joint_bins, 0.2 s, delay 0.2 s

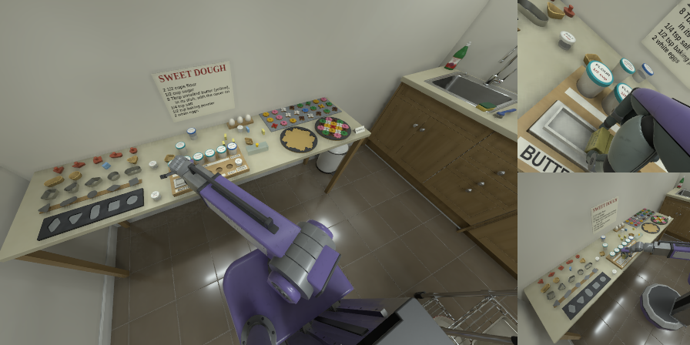R joints -23 82 87 -20 -51 35, 676 231 59, -1 0 -100, 100 -6 -1, 12, tips 15 23 122, 15 67 123, 7 32 73, -8 29 66, -17 31 58. Torso joints 700. Base. Camera 22 138 811, 53 -27 -80, -45 -89 0

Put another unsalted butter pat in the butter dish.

129 132 126 130 124 125 52 128 124 128 128 132 128 128 128 128 128 128 130 128 128 129 128 128 128 128
